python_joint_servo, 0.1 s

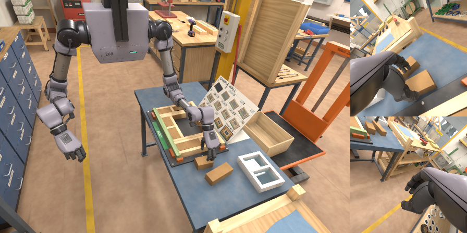R joints -11 24 127 35 -77 -14, 400 -291 161, 0 0 -100, 87 50 0, 29, tips 15 25 124, 22 69 126, 5 68 125, -11 40 66, -27 38 60. L joints 8 9 92 10 -64 -1, 533 323 85, 0 -1 -100, -100 2 0, 64, tips 15 -7 124, 24 -86 126, 5 -86 125, -11 -40 66, -27 -38 59. Torso joints 615. Base. Camera 1070 -152 894, -69 34 -64, 38 92 8
right.servo_j([-0.192, 0.422, 2.215, 0.609, -1.342, -0.241])
right.gripper.move(0.029)
right.move_thumb(0.015, 0.025, 0.124)
right.move_index(0.022, 0.069, 0.126)
right.move_middle(0.005, 0.068, 0.125)
right.move_ring(-0.011, 0.040, 0.066)
right.move_little(-0.027, 0.038, 0.060)
left.servo_j([0.145, 0.159, 1.612, 0.180, -1.113, -0.009])
left.gripper.move(0.064)
left.move_thumb(0.015, -0.007, 0.124)
left.move_index(0.024, -0.086, 0.126)
left.move_middle(0.005, -0.086, 0.125)
left.move_ring(-0.011, -0.040, 0.066)
left.move_little(-0.027, -0.038, 0.059)
torso.move(0.615)
base.move(0.000, 0.000, 0.000)

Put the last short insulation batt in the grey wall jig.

right.move_index(0.022, 0.069, 0.125)
right.move_middle(0.005, 0.069, 0.125)
right.move_ring(-0.012, 0.040, 0.065)
right.move_little(-0.027, 0.038, 0.059)
left.servo_j([0.159, 0.157, 1.554, 0.215, -1.069, -0.100])
left.move_middle(0.005, -0.087, 0.125)
